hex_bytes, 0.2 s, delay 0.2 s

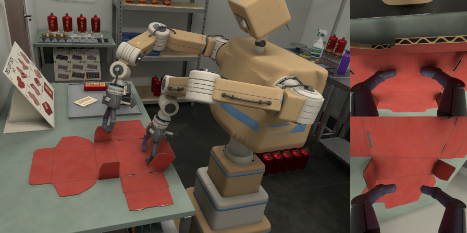R -202 593 933, -15 89 -43, 38 -35 -86, 47, tips 0 -32 130, 0 31 131. L -50 682 922, -30 95 -9, 29 1 -96, 47, tips 0 31 130, 0 -33 130. Base. Camera 685, 5 47 88, 100 -10 0

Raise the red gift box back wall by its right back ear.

7EF6CB7E398480F806C7D8008518028007C580B800800800800800800991800800800800800800800800800
